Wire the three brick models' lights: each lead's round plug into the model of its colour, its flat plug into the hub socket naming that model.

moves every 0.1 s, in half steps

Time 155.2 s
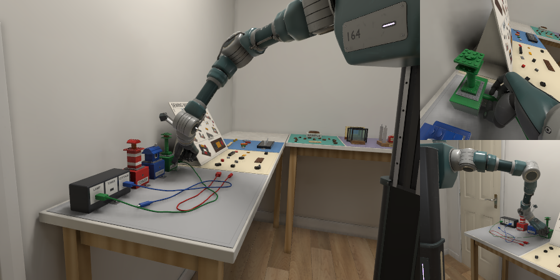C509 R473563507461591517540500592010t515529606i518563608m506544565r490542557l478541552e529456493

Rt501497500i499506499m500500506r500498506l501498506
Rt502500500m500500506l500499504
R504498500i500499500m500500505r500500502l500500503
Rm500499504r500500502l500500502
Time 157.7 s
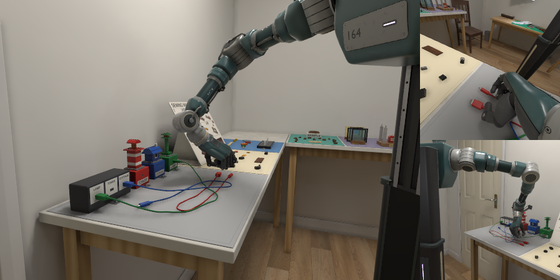C509 R515560482508590542598501481013t517528607i517567607m506544574r490540566l479539560e530458492

R537518476499538502500
R522510487500522500500
R510502494
hold
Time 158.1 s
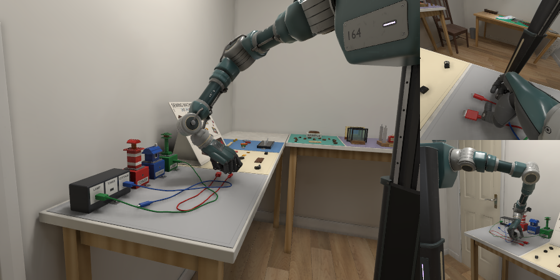C509 R520563479515590540593501462013t517528607i517567607m506544574r490540566l479539560e531459493

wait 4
R501500498
hold
hold
hold
R505504503
R509510509
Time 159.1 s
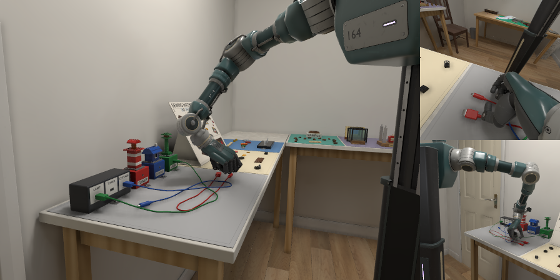C509 R520563479515590540593501463013t517528607i517567607m506544574r490540566l479539560e531459493

R513518515498500499500
R515524519
R515526519
R513524513
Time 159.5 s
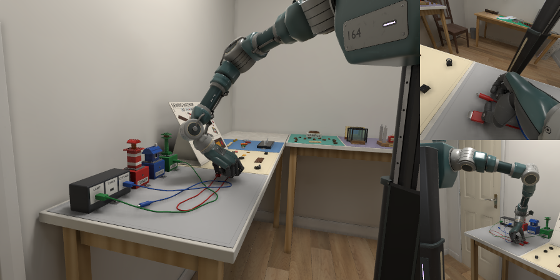C509 R522568483516591539593500462013t517528606i517567607m506544574r490540566l479539560e531461493

R507518508
R505518507t498502501i500498500
Rt498504501i500495500
R504516506
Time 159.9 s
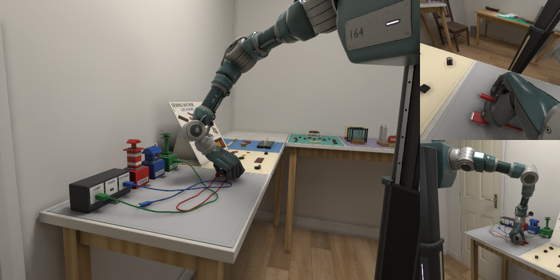C509 R523569483514591540593502463010t520530605i518565608m506544574r490540566l479539560e532461493

Ri501495500
Rt497502501i500495500
Ri500495500
Rt497502501i500495500
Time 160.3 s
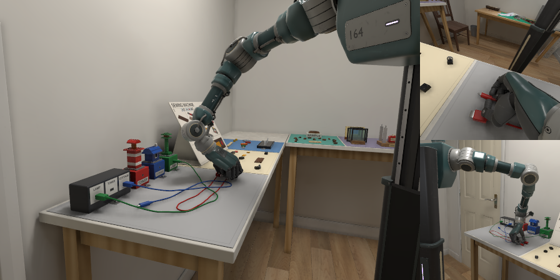C509 R522569484513591540593503463004t520533605i518559608m506544574r490540566l479539560e532461493

Rt497503502i500495500
Rt498504502i501495500
Rt497500501i500499500
Rt498503499i501497498m500500499r500500499l500501499
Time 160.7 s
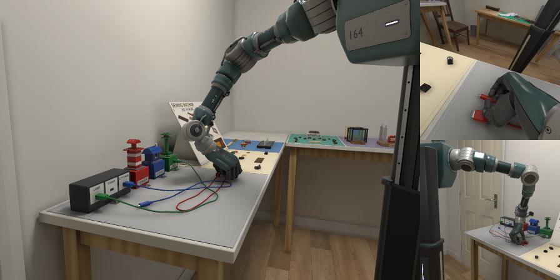C509 R522569484513591540593503463002t520533606i519556609m506544574r490540566l479539560e532461493

Rt498507496i501494495m500500497r500500497l501500497
Rt498509496i502491494
Rm500500497r500500497l501501497
Rt498510496i502489494m500500497r500500497l501501497
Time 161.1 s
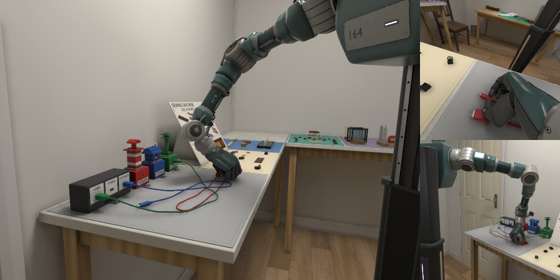C509 R522569484513591540593503463001t521534606i519556608m507544571r490540563l479539557e532461493

Rm500500497
Rm500500497r500500497l500500498
hold
R510508503m500500497r500501497l500500498
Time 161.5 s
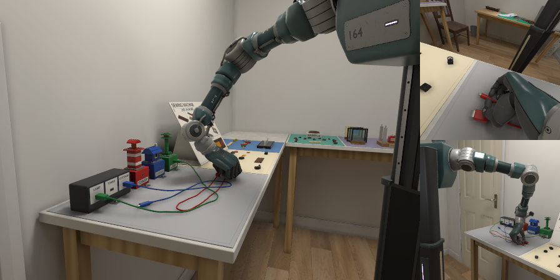C509 R522569484514591540593502463001t521534606i518556609m507544568r490540559l479540554e532461493

R508502502
R506482501497496496500
R502460496499490497500i502490494m500500497r499501498l500501499
R492440485501478498500t499509495i502492495l500501499
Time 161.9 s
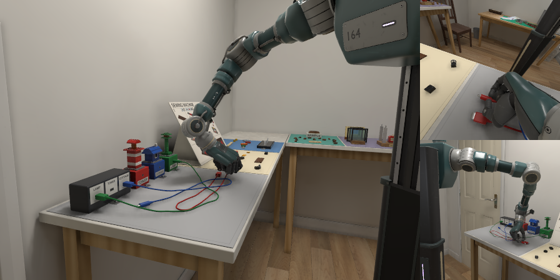C509 R522564484513591540595501468001t519534607i518556609m507544564r490541557l479540552e534459494

R485430472501462498500t499506497i501494497m500501498l500501499
R477432462501450498500i501495497m500501499r500501499l500501499e490480497
R472442457503446499500t500507496i501494496r500502499
R465454449502442501500t501508496i502493496
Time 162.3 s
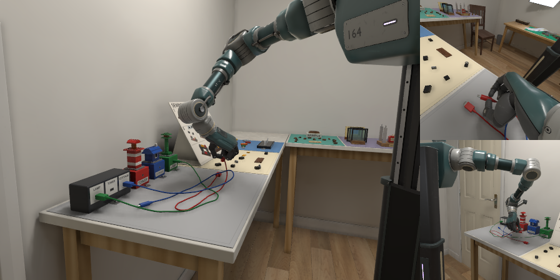C509 R516550476498591542600501505002t518534607i519556609m507545563r490543556l478542551e533454495

R463466444500442500500t501509495i502492495
R458478441501442498500t500506497i500495497
R451488442503442499500t500505497
R443498445502442501500e449512459
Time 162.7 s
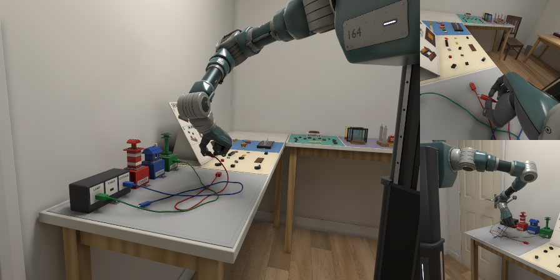C509 R505546463480590538588500547002t519534607i518556609m507545563r490543556l478542551e524456488

R436508448500442500500r500500501e449512455
R426516455500442500500m500500501e453512455
R420524463502444501500e460510458
R413530473501444503500t501506497e468510462
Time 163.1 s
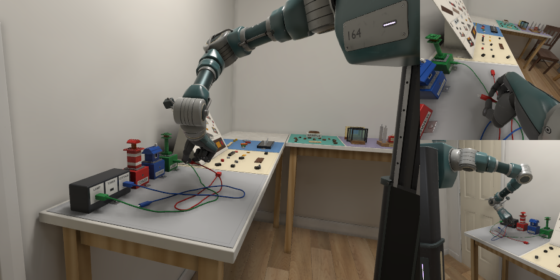C509 R488551454466590526561499579002t519534607i518556609m507545564r490543557l478542551e514459478

R408536483499446502500t501507497i501494497e475506470
R409536495500454500500t501508496i501493496m500500499r500500499
R417536506500462500500t501509496i502492496
R433532509499474502500t501510495i502491495
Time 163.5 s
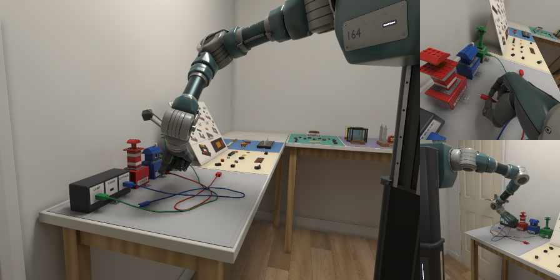C509 R470558452460590515535499594002t519534607i518556609m507545563r490543556l478542551e509461472

R451526514499488502500t501511494i502490494
R470518512499496502500
R484510505
R495504502500500500500t500509495i502492495
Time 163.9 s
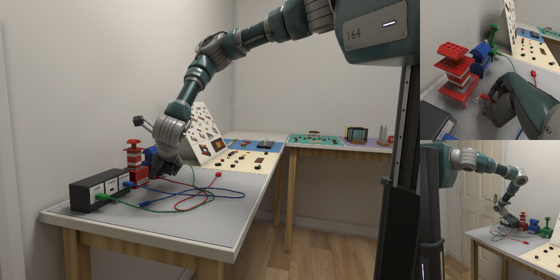C509 R462562454459590513529500596002t520534607i518556609m507545563r490543556l478542551e508462470

Rt500506497i501494497
Rt500505497i501495497
hold
Rm500500501
hold
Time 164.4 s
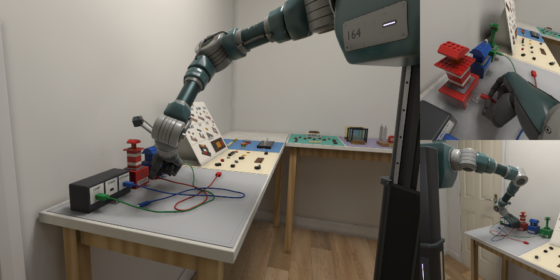C509 R462562454459590512529500596002t520534606i518556609m507545563r490543556l478542551e508463469

R496498503
R493498505500498500500
R493498505
R496498504500498500500
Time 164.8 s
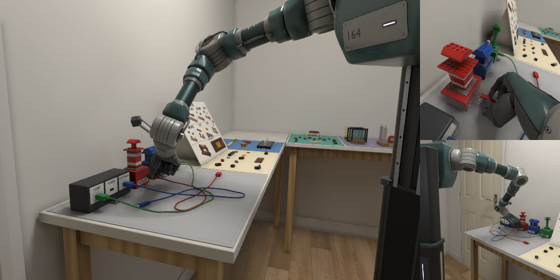C509 R460562455459590512528500596002t520534606i518556609m507545564r490543556l478542551e508462470

R495498502
R495498502
R495498502
R495498502
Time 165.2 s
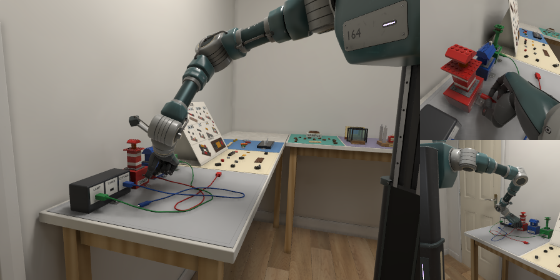C509 R458562456459591512527500596002t520534606i518556609m507545564r490543556l478542551e508462470

R496498500
R496498500
hold
Rt500505498
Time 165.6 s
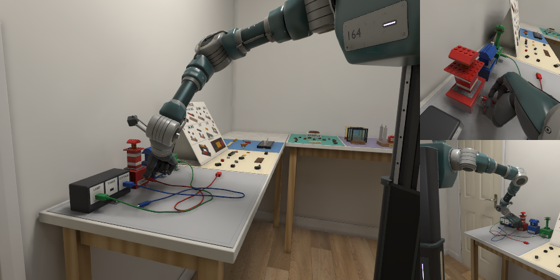C509 R457562456459590512527500596000t520537605i519553607m507545564r490543556l478542551e508462469

Rt498503499i501496498
Rt498502500i500497499
Rt498499502i500499502m500499511r500497510l501497509
Rt499502502
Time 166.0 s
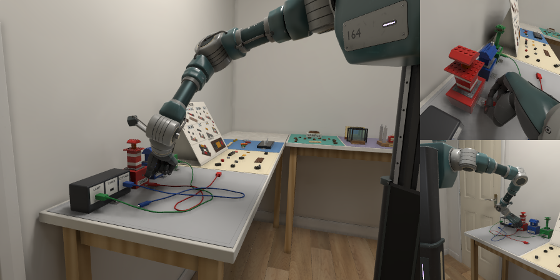C509 R457562456459590512527500596000t518538606i519551608m507544569r490541561l479539555e508462469

Rt499503501i500500501
Rt500505500
Rt500502499i500497498
R505498498m500500497r500501498l500501498
